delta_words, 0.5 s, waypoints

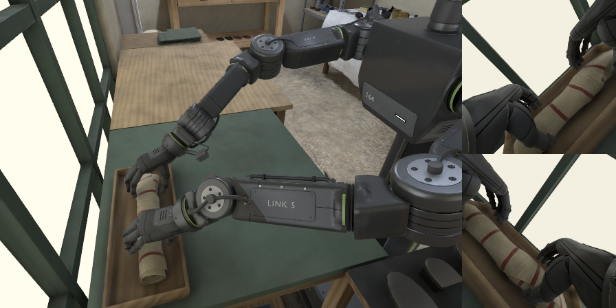R -199 479 472, -22 95 -21, -86 -30 -42, 55, tips 12 6 104, 17 73 105, 3 73 105, -11 73 103, -23 74 92. L -160 479 337, -30 95 6, 95 29 9, 55, tips 12 -6 105, 17 -73 105, 3 -73 105, -11 -73 102, -23 -74 92. Base. Camera 527, 0 61 79, 100 0 0

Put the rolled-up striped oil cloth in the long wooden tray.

R right 56 up 80 away 48 tipaway 1 tipright 4 open 1t500499500i500500501m500501500r500500500l500500500 L right 72 up 80 near 11 tipaway 1 tipright 4 open 1t500500500i500499500m500499500r500500500l500499500 B500500500
